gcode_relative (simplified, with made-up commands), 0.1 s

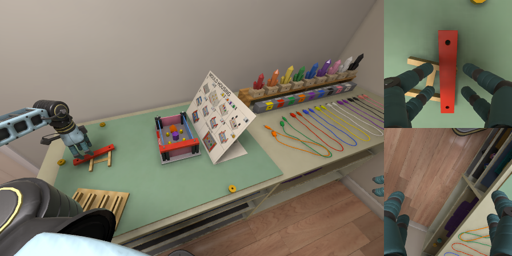R 431 -339 274, 0 0 -100, 24 97 0, 112, tips 19 -66 131, 19 66 131, -19 66 131, -19 -66 131. L 268 624 74, 0 0 -100, 51 86 0, 38, tips 19 27 131, 19 -27 131, -19 -27 131, -19 27 131. Base. Head 27 45. Camera 125 37 605, 63 32 -71, 45 -89 0

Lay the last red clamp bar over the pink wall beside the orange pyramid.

T2 G91 G1 X-0.4 Y0.0 Z-6.7 A0.0 B0.0 C0.0 S37.2
T2 M100 (index) 0.0 1.1 0.0
T2 M100 (middle) 0.0 1.1 0.0
